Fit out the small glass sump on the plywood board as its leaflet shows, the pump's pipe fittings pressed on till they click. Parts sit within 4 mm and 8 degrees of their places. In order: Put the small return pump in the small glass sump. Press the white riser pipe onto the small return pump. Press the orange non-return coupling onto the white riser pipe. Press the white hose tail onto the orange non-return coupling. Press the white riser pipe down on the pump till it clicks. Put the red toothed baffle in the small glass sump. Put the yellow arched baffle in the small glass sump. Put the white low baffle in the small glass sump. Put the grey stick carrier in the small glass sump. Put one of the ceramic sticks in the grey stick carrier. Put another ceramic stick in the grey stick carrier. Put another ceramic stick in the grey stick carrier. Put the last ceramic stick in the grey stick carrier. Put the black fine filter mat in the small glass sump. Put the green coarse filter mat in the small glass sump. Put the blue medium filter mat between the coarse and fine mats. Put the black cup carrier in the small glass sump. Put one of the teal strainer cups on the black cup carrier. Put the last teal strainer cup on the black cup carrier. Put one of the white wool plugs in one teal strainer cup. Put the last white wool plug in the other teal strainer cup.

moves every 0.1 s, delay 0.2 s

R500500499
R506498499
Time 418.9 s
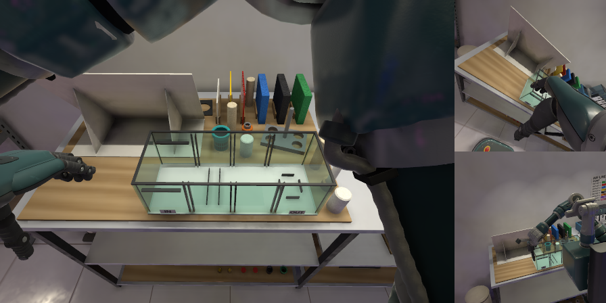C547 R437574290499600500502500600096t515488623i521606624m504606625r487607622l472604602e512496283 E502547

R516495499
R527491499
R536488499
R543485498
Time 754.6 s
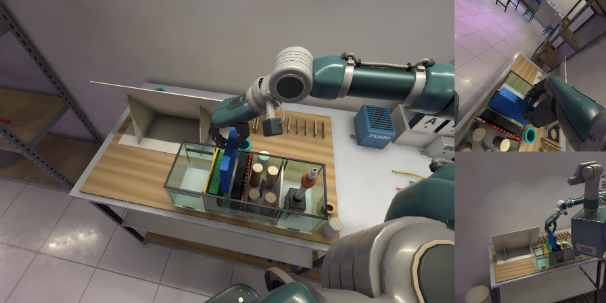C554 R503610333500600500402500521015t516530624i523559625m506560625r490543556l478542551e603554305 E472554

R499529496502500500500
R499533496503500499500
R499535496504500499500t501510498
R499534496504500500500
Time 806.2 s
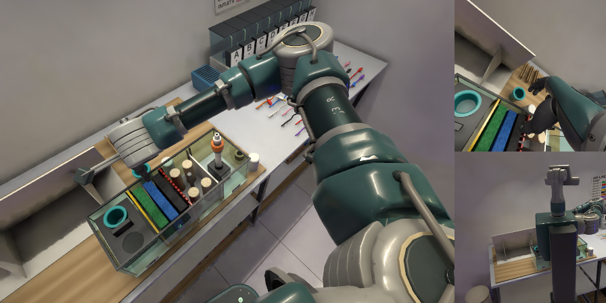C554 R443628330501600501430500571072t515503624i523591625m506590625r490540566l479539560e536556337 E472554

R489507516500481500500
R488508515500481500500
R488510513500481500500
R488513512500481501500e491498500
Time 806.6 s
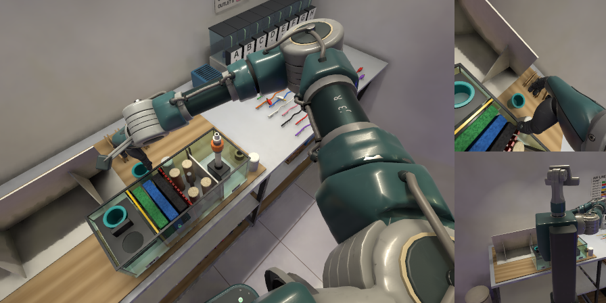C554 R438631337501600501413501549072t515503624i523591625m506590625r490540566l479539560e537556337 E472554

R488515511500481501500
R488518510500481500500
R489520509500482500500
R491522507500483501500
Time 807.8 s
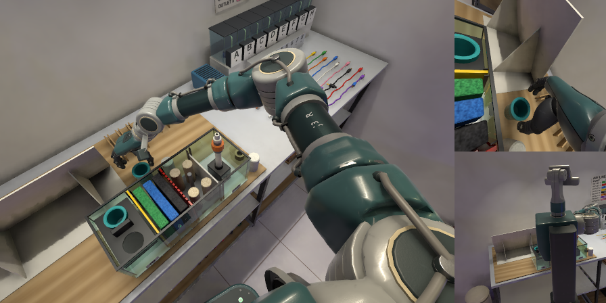C554 R431651346500600501400500497072t515503624i523591625m506590625r490540566l479539560e528568336 E472554

hold
R500500498
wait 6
R500505499500499500500
R501511498e496508499
R501515497
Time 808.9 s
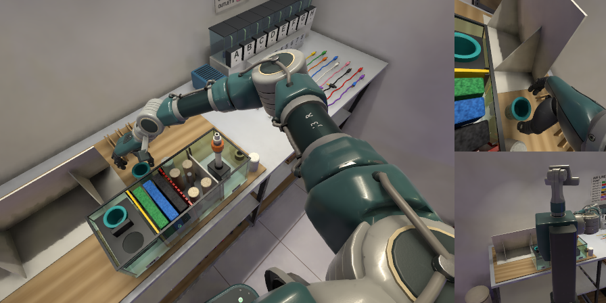C554 R431652346500600501400500497072t515503624i523591625m506590625r490540566l479539560e528569335 E472554

R500513498
R499510499
R499507498
R500503498
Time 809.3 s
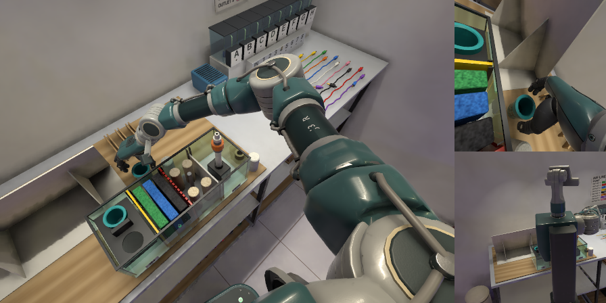C554 R431657345500600501400500497072t515503624i523591625m506590625r490540566l479539560e526572335 E472554

hold
hold
Rt500504500i500496500m500497500
Rt500506500i500494500m500495500
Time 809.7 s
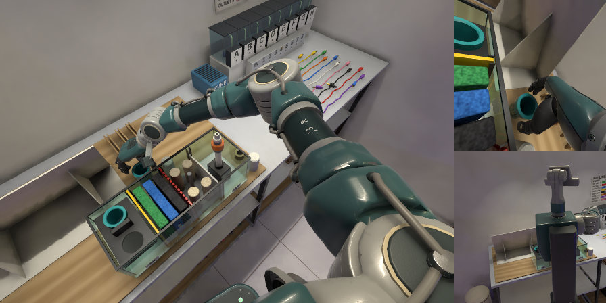C554 R431659345500600501400500497072t515504624i523590625m506590625r490540566l479539560e526572335 E472554

Rt500506500i500494500m500495500
Rt500505500i500494500m500495500
Rt500505500i500494500m500495500
Rt500504500i500495500m500495500
Rt500499500i500499500m500495500
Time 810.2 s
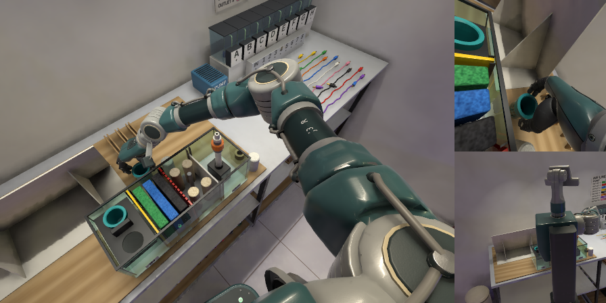C554 R431659345500600501400500497058t515510624i523582625m506583625r490540566l479539560e526572335 E472554

Rt500501500m500500501
Rt500506500i500498500m500499500l500500499
Rt500512499i500495500m500498499r500500497l500500497
Rt500513499i500494500m500495499l501500497
Rr500500497
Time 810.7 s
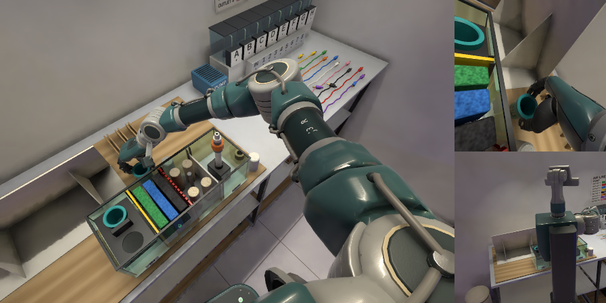C554 R431659345500600501400500497054t515512624i524581625m506581625r490540566l479539559e526572335 E472554

Rt501512499i499492499m500493499r500500497l501501498
Rl501501498
Rr500500497l500500498
R499498499i499494500r500500497l500500498
R500493499
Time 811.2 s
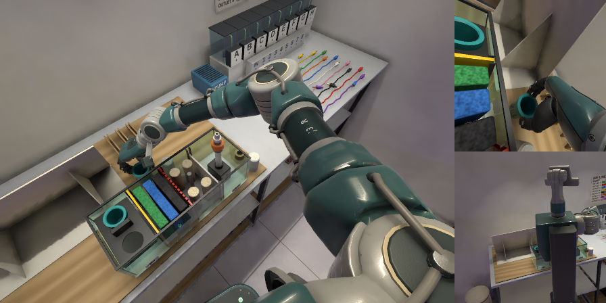C554 R431659345500600501400500497053t515513624i524580625m506580625r490540561l479540555e526572335 E472554

R500485499r500501498l500501498
R500475498500500500500
R500466498e505480504
R500457499500499500500r499501498l500501499e508474504
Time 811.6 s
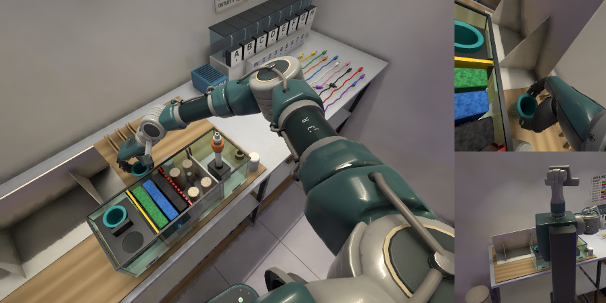C554 R431655345500600501400500497053t515513624i524580626m506580625r490541558l479540553e528569335 E472554

R500449499e507472504
R500445498500499500500e509472503
R500445497500498500500t502513499r500502499e509474502
R501446493e509473500
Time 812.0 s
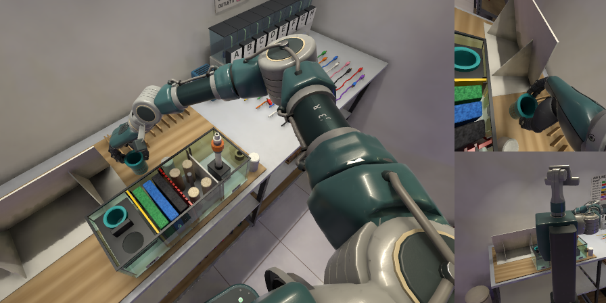C554 R431636346499600501400499496053t515513624i524580626m506580625r490542556l478541551e532557337 E472554

R502447488500499499500e508473500
R504452477500498499500e508475499
R506459468e510475498
R509476457499498499500e509480497
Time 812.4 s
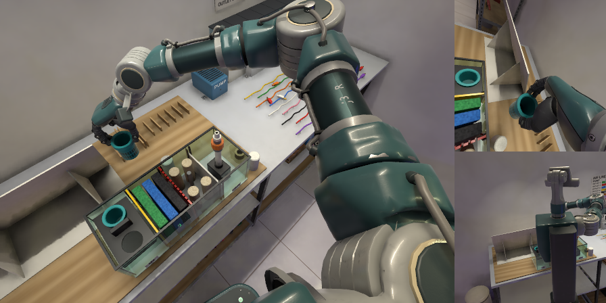C555 R432614342500600501400500494053t516513624i524580626m506580625r490543556l478542551e536545337 E472554

R510487450e508482497
R510500447500499500500e503486497
R510508446500498500500e499491498
R510514446e494496499
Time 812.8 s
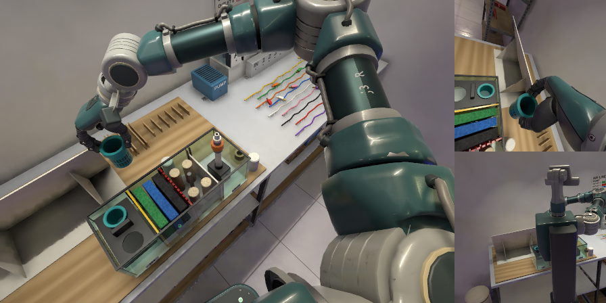C554 R435604324500600500400500491053t516513624i524580626m506580625r490543556l478542551e539537336 E472554

R510515447t500512499i500493499
R510518449500498500500
R510522451
R508526459
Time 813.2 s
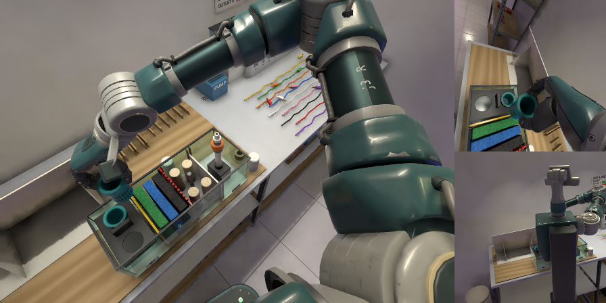C554 R440610303500600501401500489053t516512624i524580626m506580625r490543556l478542551e535537336 E472554

R505528469499499500500
R503527481
R501524490
R500518496
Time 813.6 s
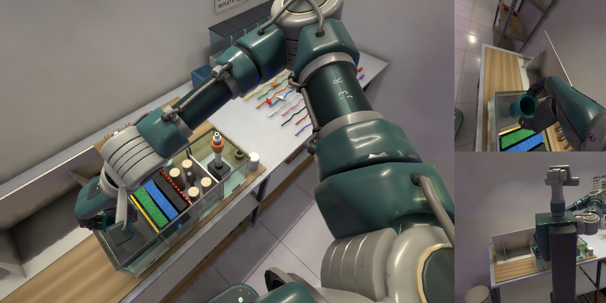C554 R443621288500600500401500487053t515512624i524579625m507580625r490543556l478542551e530548337 E472554

R500511498e498505500
R500505499e497500501
hold
R499500499
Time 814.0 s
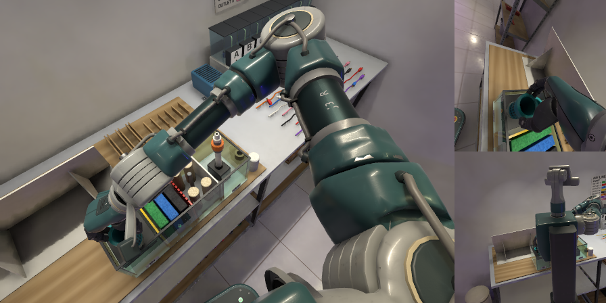C554 R443628286500600500401500487053t515512624i524579625m506580625r490543556l478542551e529551337 E472554

R499500499
hold
hold
hold
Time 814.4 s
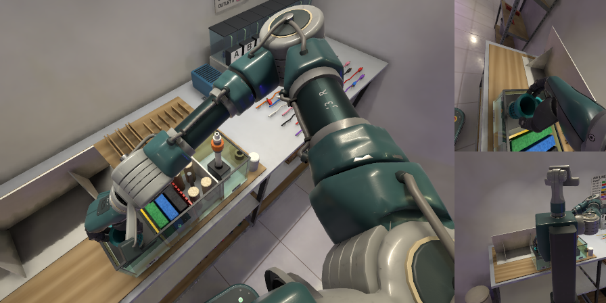C554 R443628286500600500401500487053t515512624i524579625m506580625r490543556l478542551e529552337 E472554

R500500498501499500500
R499501498501498500500
R498502498500496500500
R498503499499495500500
R498505499500496500500
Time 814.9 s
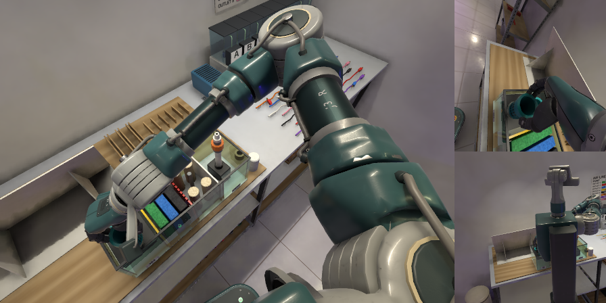C554 R443628286500600500401500484053t515512624i524579625m506580625r490543556l478542551e528551337 E472554

R499508498500498500500
R499509498
R500507498
R500505498
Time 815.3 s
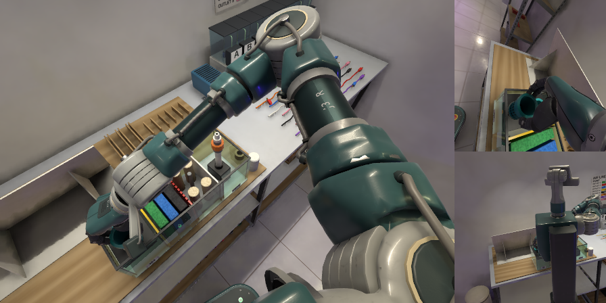C554 R442631286500600500402500480053t515512624i524579625m506580625r490543556l478542551e528552337 E472554

R500504498
R499505499
R499508499
R500517499
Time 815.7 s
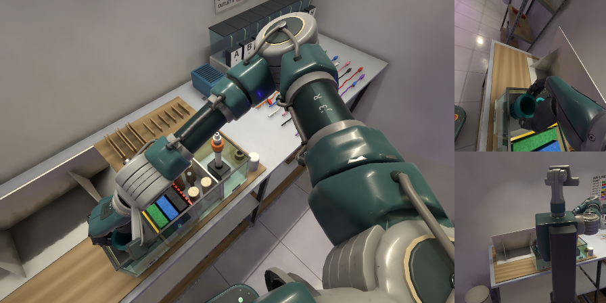C554 R442634286500600500402500480053t515512624i524579625m506580625r490543556l478542551e528555337 E472554

R500524499
R500522499
R499515499
R500509498
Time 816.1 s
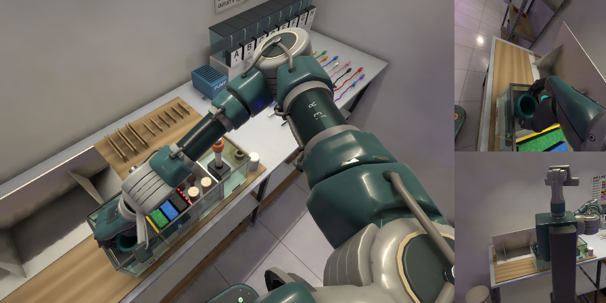C554 R442642286500600500402500480053t515512624i524579625m506580625r490543556l478542551e527562337 E472554

R500505498
hold
hold
hold
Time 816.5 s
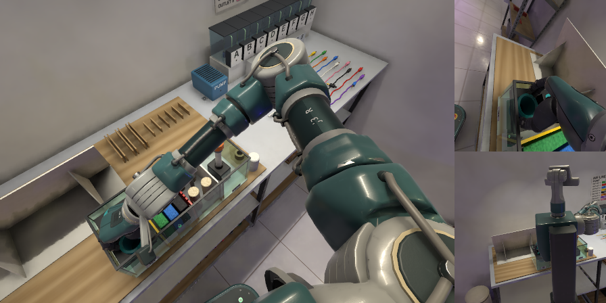C554 R442645286500600500402500480053t515512624i524579625m506580625r490543556l478542551e527564336 E472554

R499500499t501506500i499497500m500497500
Rt500499500i500499500m500499500
Ri500501500m500501500
Rt500499500i500502500m500502500
Rt500499500i500503500m500503500
Rt500498500
hold
Rt499500500i500501500m500501500r500498504l500499502
R500500499t500501500l501498505
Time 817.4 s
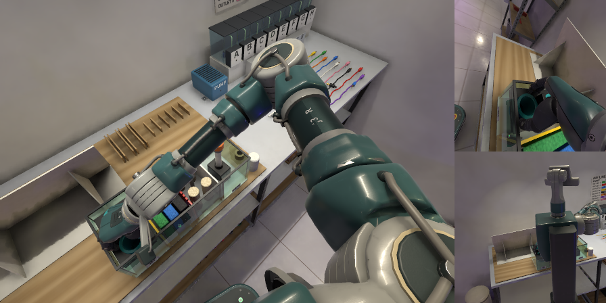C554 R442645286500600500402500480060t515509625i524583626m507583625r490543556l478542551e527564336 E472554

Rt500501500r500498507l500499504
Rr500500504
R500495498r500500503l500500502
R500485498r500500502
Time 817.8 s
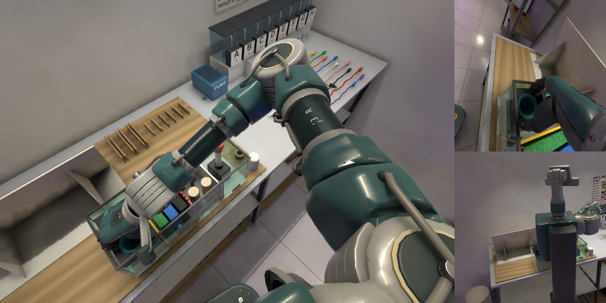C554 R442645286500600500402500480060t515509625i524583626m507584625r490541562l478540556e527564336 E472554

R503475502r500500502e504476502
R510468507500501500500r500500502l500500502e514467503
R520469516500503500500m500499500r500499502l501499502
R530476525500504500500t500505500i499497500m500497500r500499500
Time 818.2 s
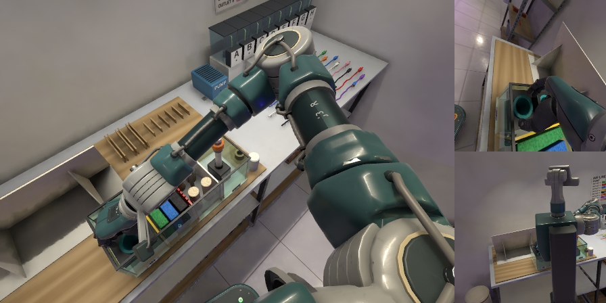C554 R444636288499600500402499481059t515509625i524583626m507584625r490541565l478540558e530556337 E472554

R537483531500505499500t500502500i500498500m500498500r500500501
R539485533500505499500t500502500
R539487534500505500500t500506499i500496499m500496499r500500499l500500499e552476487
R538487534500506500500t500501500i500499500m500499500r500499500l500500501e557483484
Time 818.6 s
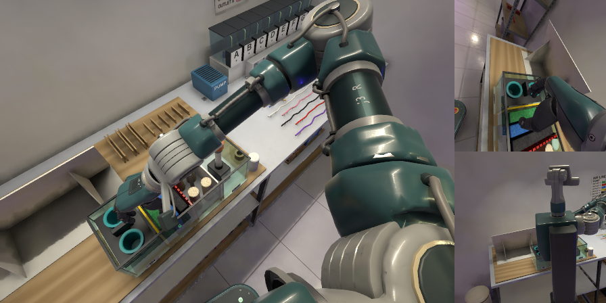C554 R459627300499600500401499488055t515512625i524581626m507582625r490540566l479539559e551545336 E472554

R538487533500506500500l500500501e560500479
R539488533500506499500r500500501e559508476
R539488534500506499500e554511473
R539487534501506499500e551512470
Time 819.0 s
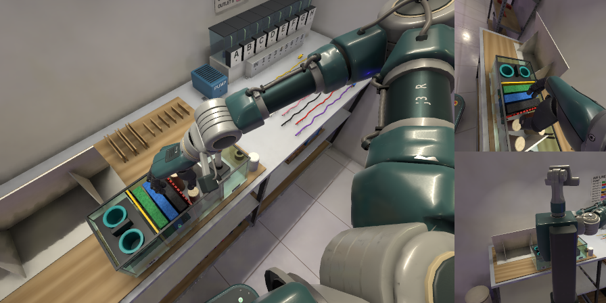C554 R475622315499600500400499496052t515513624i524580625m507580625r490540566l479539560e575543328 E472554

R539488534501506500500e543510469
R539488534500506500500e538509469
R539489535500507500500e531509471
R539492535500507499500
